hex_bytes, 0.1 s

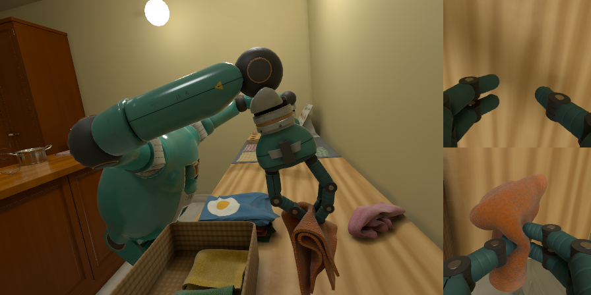R 116 191 360, 25 97 -3, 96 -25 -15, 4, tips 0 -8 145, 12 13 146, -12 14 147. L 305 257 1125, -1 100 0, 97 1 -23, 36, tips 0 27 145, 12 -26 147, -12 -26 147. Base. Camera 1156, -2 18 98, 99 12 0

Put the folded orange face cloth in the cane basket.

76A7C68157E27F881BFFF800800800800800800800800800800800800800800800B7C800800800800800800800800800800800800
